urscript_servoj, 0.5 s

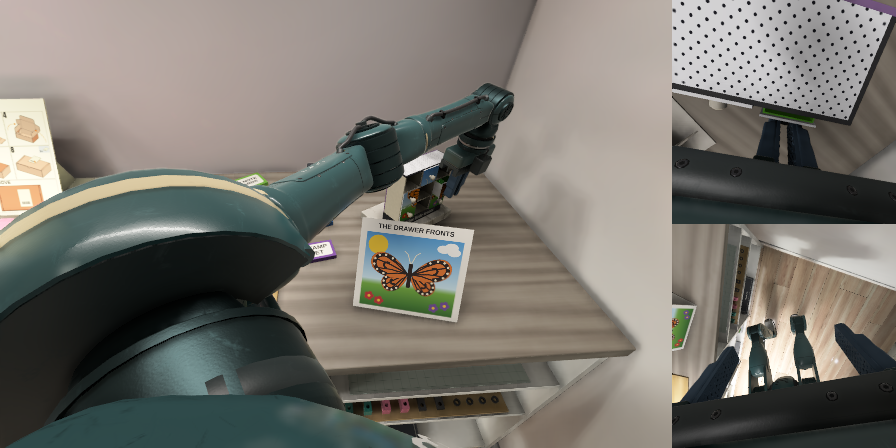R joints 127 31 -97 98 -57 98 -113, 403 -106 351, 0 0 -100, 0 -100 0, 110. L joints 80 29 -61 32 59 -95 90, 627 403 116, 0 11 -99, 100 0 0, 10. Torso joints 368. Base. Head 57 40. Camera 76 71 505, 42 64 -65, 84 -55 0
servoj([2.2106, 0.5419, -1.6885, 1.7051, -0.9998, 1.7113, -1.9679]) # right
rq_move(0) # right
servoj([1.3991, 0.5018, -1.0697, 0.5633, 1.0247, -1.6582, 1.5665]) # left
rq_move(233) # left
set_torso([0.368])
set_base([0.000, 0.000, 0.0000])
set_head([0.9882, 0.7049])

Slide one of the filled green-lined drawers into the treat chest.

servoj([1.4090, 0.4995, -1.0680, 0.5139, 1.0184, -1.6430, 1.5248]) # left
rq_move(255) # left
set_head([0.9871, 0.7048])
